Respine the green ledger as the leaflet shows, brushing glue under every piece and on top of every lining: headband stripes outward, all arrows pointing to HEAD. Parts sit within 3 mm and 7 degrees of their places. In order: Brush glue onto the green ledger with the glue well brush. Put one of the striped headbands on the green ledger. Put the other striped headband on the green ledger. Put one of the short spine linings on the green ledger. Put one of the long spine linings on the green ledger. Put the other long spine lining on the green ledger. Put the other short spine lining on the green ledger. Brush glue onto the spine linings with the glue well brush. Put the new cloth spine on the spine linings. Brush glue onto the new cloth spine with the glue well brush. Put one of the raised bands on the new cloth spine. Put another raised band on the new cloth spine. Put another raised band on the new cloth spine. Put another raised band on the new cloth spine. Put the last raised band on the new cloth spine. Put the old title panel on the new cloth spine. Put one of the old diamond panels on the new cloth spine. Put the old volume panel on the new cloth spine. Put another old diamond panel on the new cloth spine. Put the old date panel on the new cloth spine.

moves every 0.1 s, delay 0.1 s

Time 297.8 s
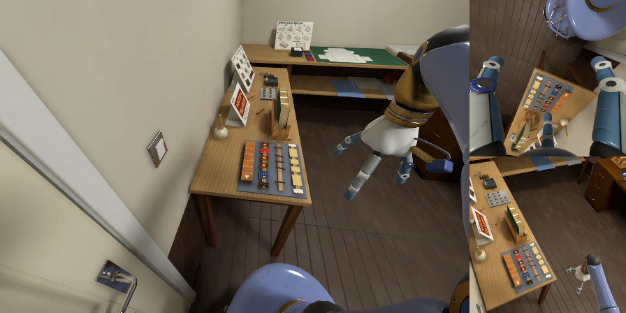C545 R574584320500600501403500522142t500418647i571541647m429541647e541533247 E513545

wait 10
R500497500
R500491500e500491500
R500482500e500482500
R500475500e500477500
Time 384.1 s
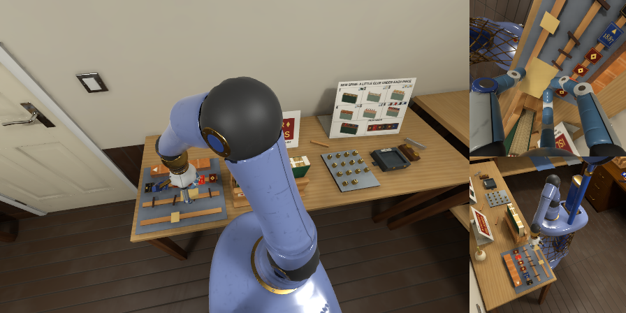C554 R457657328500600500483500599034t500452647i512507647m488507646e501539291 E490554

R522483507
R523483507
R523483507500500500500
R523483507
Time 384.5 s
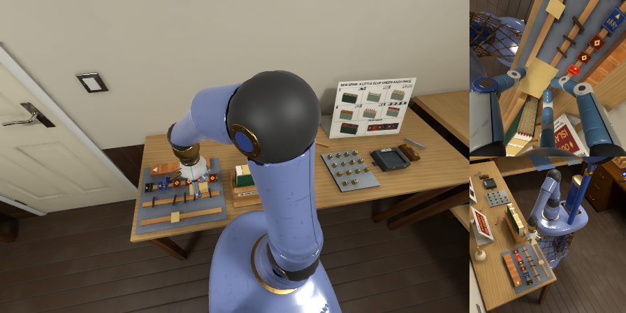C554 R466650331500600500483500599034t500452647i512507647m488507646e509535287 E490554

R523483507
R524485508
R524486508
R525488508
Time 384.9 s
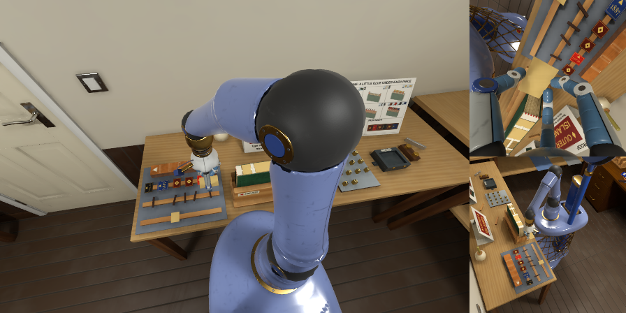C554 R476643334499600500483500599034t500452647i512507647m488507646e516532283 E490554

R526490508
R528493509
R528495509
R528497509
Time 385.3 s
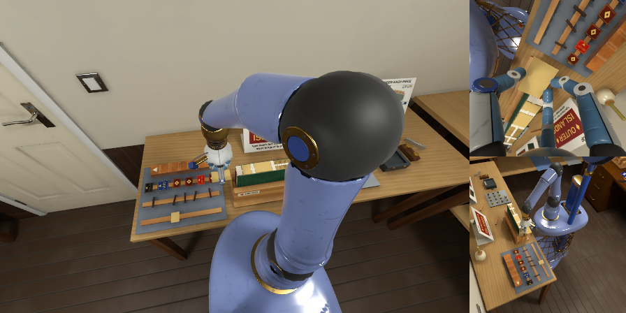C554 R487639337499600500483500599034t500452647i512507647m488507646e522531280 E490554

R528498508
R528499508
R528499509
R528500509
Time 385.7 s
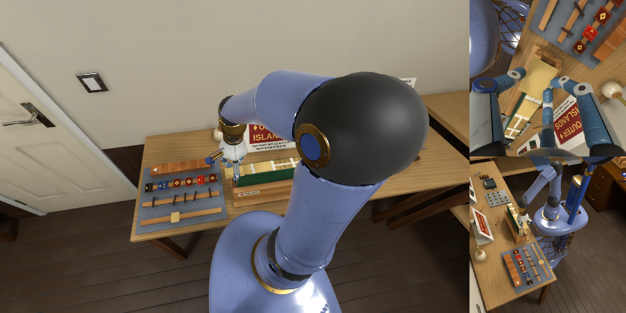C554 R499639341499600500483500599034t500452647i512507647m488507646e525531279 E490554

R528500509
R528499508
R528499509
R528499509
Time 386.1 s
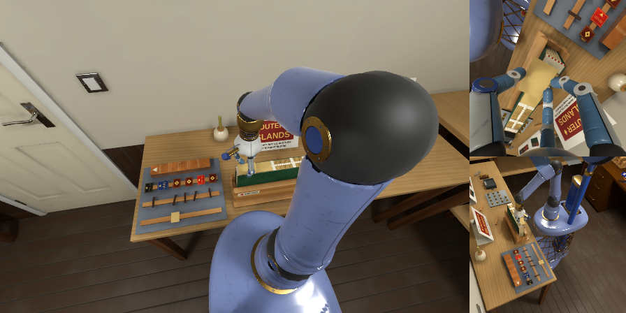C554 R511639344500600500483500599034t500452647i512507647m488507646e527531279 E490554

R528500509
R529500508
R528500508
R528499509
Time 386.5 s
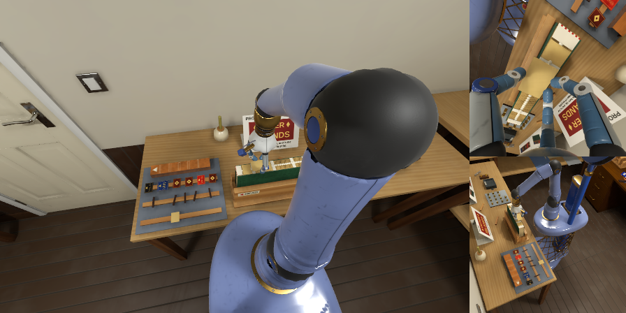C554 R523639348500600500483500599034t500452647i512507647m488507646e528531280 E490554

R528499509500499500500
R528499509
R528500508
R528500509
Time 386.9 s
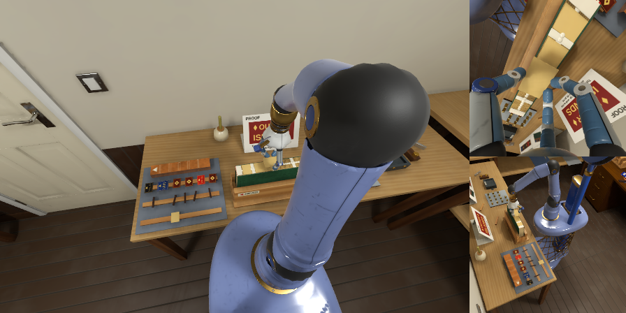C554 R535638351499600500482500598034t500452647i512507647m488507646e528531283 E490554

R527501508
R520507506
R512512504
R505510502
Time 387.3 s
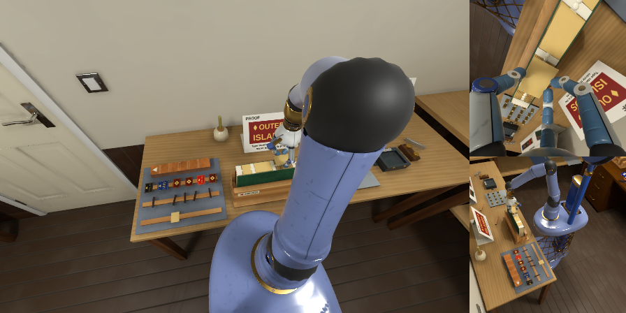C554 R544640354499600500482500598034t500452647i512507647m488507646e529532288 E490554

hold
hold
hold
R500503500
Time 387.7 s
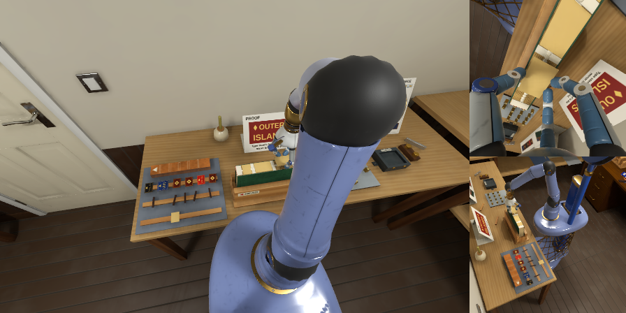C554 R545642355500600500482500598034t500452647i512507647m488507646e529533290 E490554

R500507500500501500500
R500509500
R500507500
R500504500
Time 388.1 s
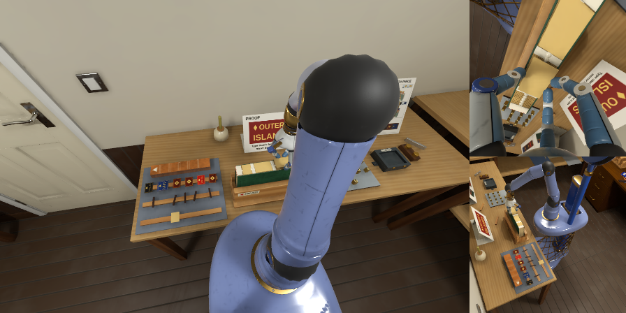C554 R545645355500600500483500599034t500452647i512507647m488507646e529533292 E490554

hold
Ri500499500
hold
Rt500496500i501501500m499501500
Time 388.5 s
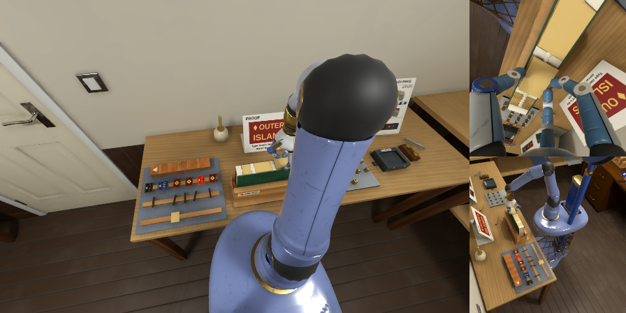C554 R545645355500600500483500599034t500452647i511507647m489507646e529533292 E490554

hold
Rt500496500i501500500
Rt500496500i501500500
Rt500496500m498500500
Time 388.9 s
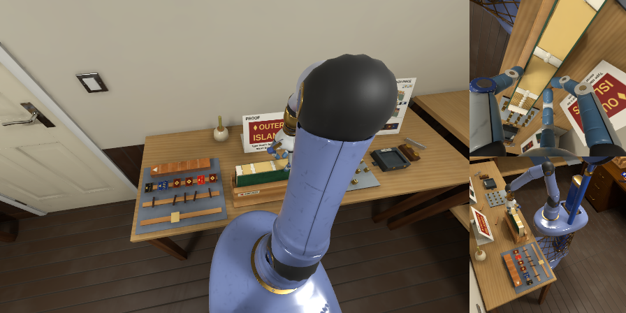C554 R545645355500600500483500599038t500448647i512508647m488507646e528533292 E490554

Rt500496500i501501500
Rt500497500i501501500
Ri501501500
Ri501501500
Ri501501500m499501500
hold
Ri501500500
Ri501500500m498501501
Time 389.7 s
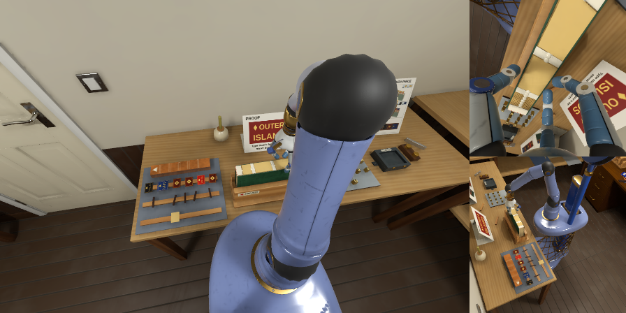C554 R545645355500600500483500599044t500443647i514509647m486508646e528534292 E490554

R500499501i502501500m497502501
R495497505t500501500
R488495510
R482496515i501500500
R480499518
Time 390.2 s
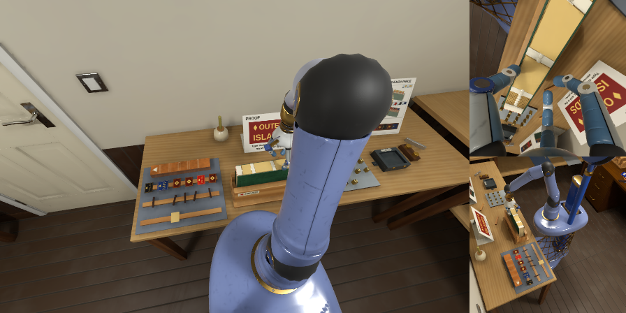C554 R542644357500600500483500599047t500444647i516510647m484510647e528534293 E490554

R484503514
R491506508
R497504503
R499502501
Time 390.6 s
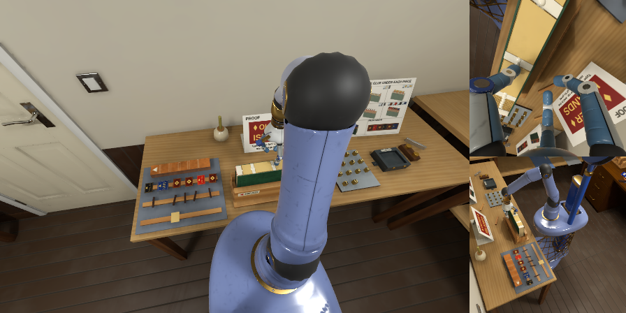C554 R536645363500600499483501599048t500443647i517510647m483510647e525536298 E490554

Rt500502500
Rt500503499
Rt500504499
Rt500505500
Rt500504501
R500496501t500503502
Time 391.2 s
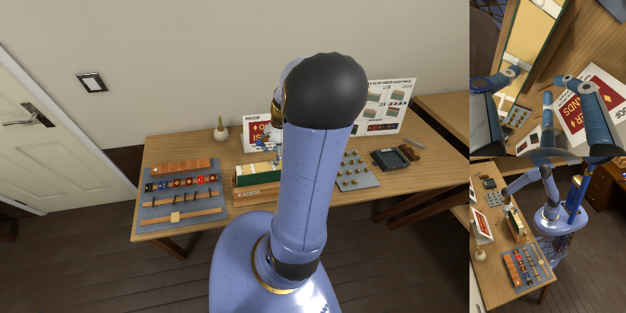C554 R536645363500600499483501599047t500444646i517510647m483510647e525536298 E490554

R500493501t500502502
R501494500t500499501
Rt500498499
Rt500498499
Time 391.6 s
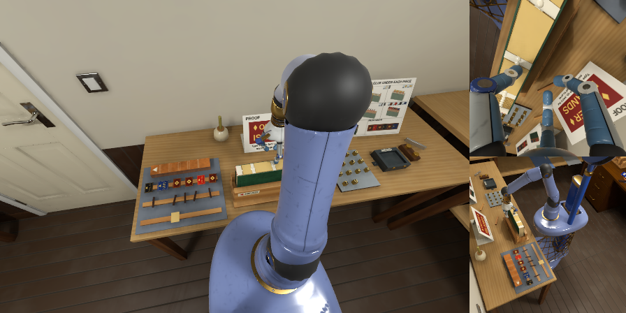C554 R536643363500600500483500599046t500446648i517510647m483510647e525535297 E490554

hold
R500498500
R499490500
R496483498
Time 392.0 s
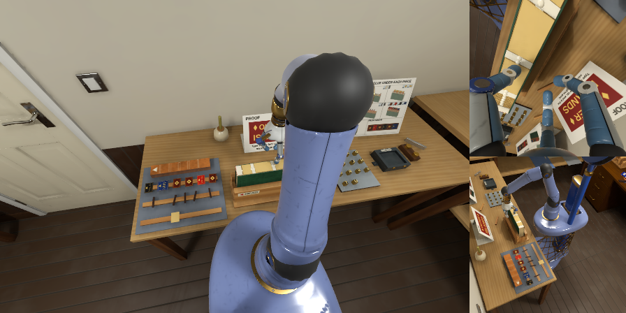C554 R536643363500600500483500599047t500444647i517510647m483510647e526535296 E490554

R481485491
R465492485
R455498480
R452501479
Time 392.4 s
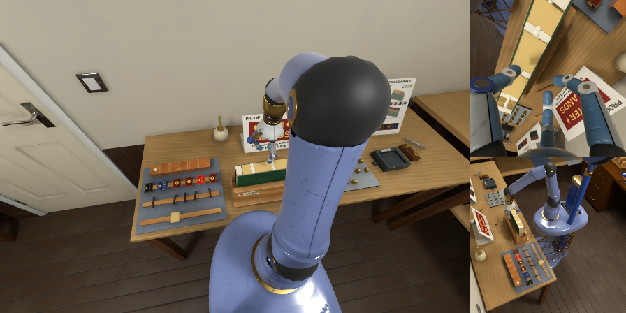C554 R526638359500600500483500599047t500444647i517510647m483510647e525533290 E490554

R450503478
R449504478
R449503478
R450504478
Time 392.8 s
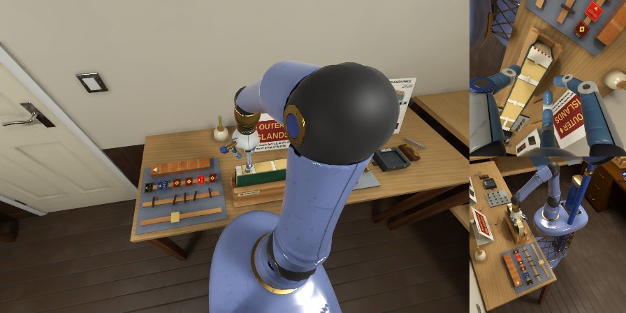C554 R505639349500600500483500599047t500444647i517510647m483510647e523532284 E490554

R451507478
R452511479
R453517480
R455523481500500500500
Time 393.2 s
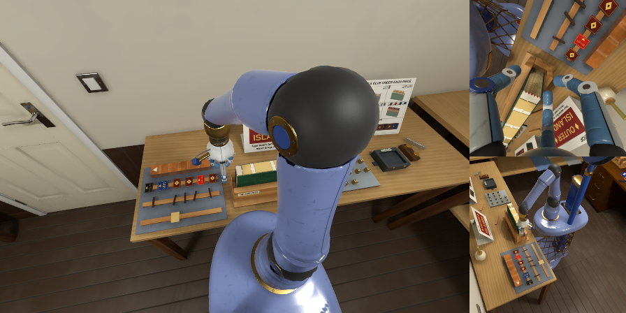C554 R485643341500600500483500599047t500444647i517510647m483510647e519532284 E490554

R457529482
R459532482e468511512
R461533483e466513511
R461533483
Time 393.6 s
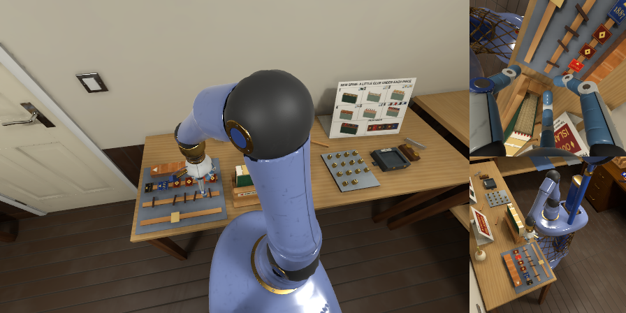C554 R467655333501600500483500599047t500444647i517510647m483510647e508536289 E490554

R461534483
R461534483
R460533484
R461533484
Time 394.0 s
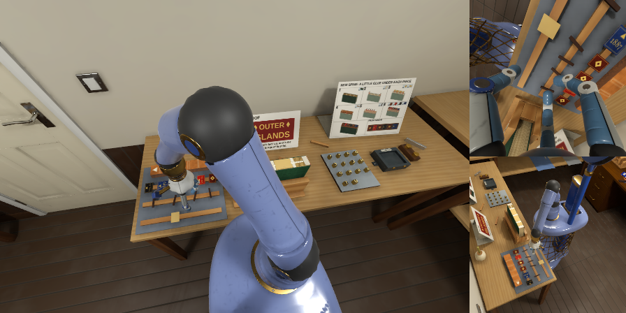C554 R451669326501600500483500599047t500444647i517510647m483510647e493543293 E490554

R463533484
R467531486
R478526492
R490521497
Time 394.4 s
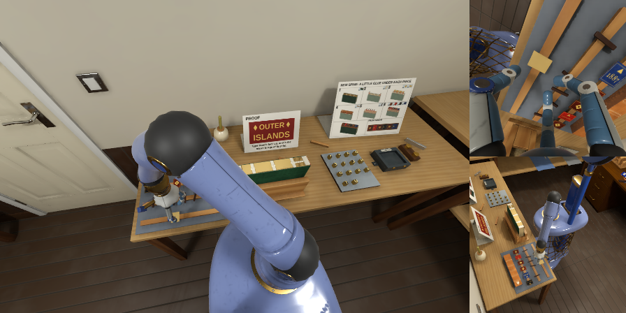C554 R436682319501600500483500599047t500444647i517510647m483510647e478553294 E490554

R497512500
hold
hold
hold
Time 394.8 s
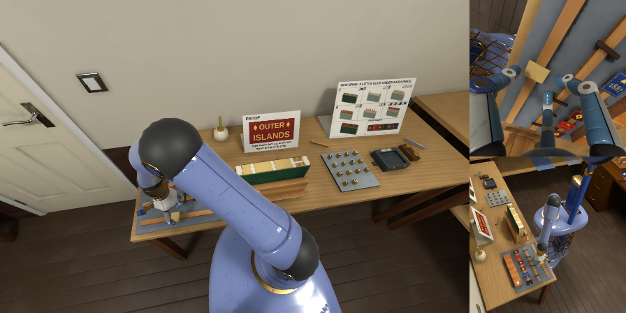C554 R434686319500600500483500599047t500444647i517510647m483510647e474557295 E490554

hold
Ri495497500m505497500
hold
hold
hold
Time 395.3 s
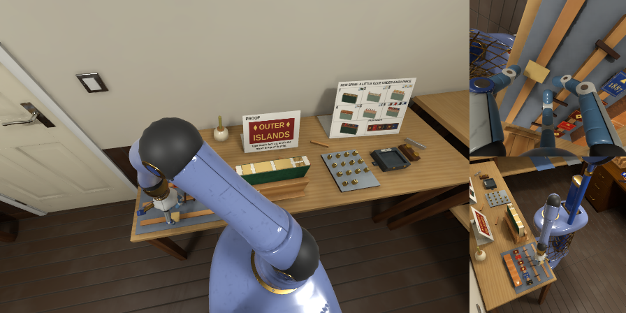C554 R435686319500600500483500599041t500444647i513507647m487508647e474557295 E490554

hold
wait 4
R501507500
R501514499
R500516499
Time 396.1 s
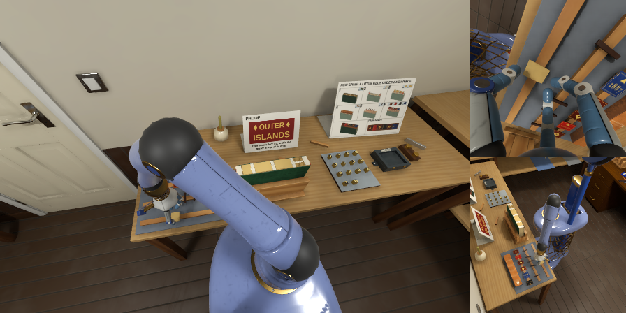C554 R435687319500600500483500599039t500444647i512507647m488507647e474558295 E490554

R500513500
R501508500
hold
hold
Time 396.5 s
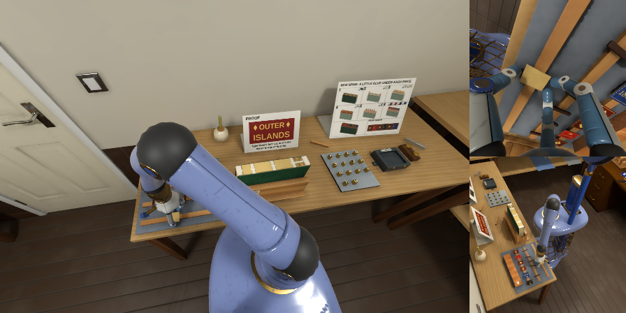C554 R435693319500600500483500599039t500444647i512507647m488507647e471561297 E490554

hold
Rt500505500
hold
Rt500505500
Rt500505500
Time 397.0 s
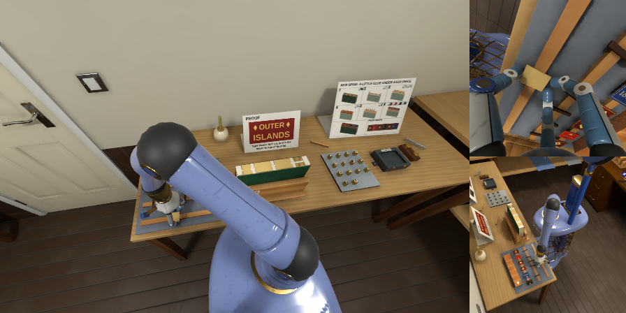C554 R435693319500600500483500599037t500448647i512507647m488507647e471561297 E490554

hold
Rt500504500
Rt500505500
Rm500499500
Ri501499500m500498500
Ri501498499
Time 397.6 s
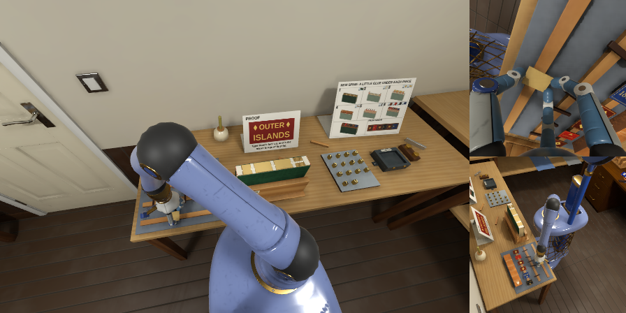C554 R435693319500600500483500599035t500452647i512508647m488508647e471561297 E490554

Rt500502499m500497499
Ri500497499
hold
hold
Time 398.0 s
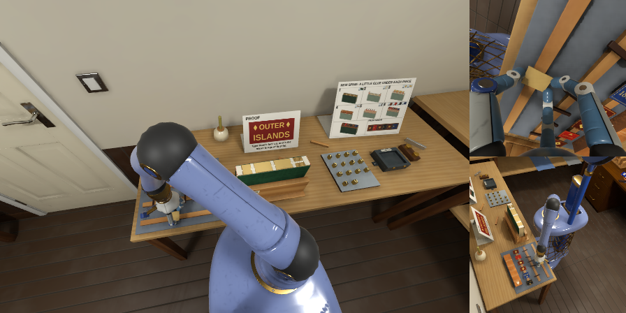C554 R435693319500600500483500599035t500452647i512507646m488507647e471561297 E490554

R500498500
R500492500
R501486501
R507481502
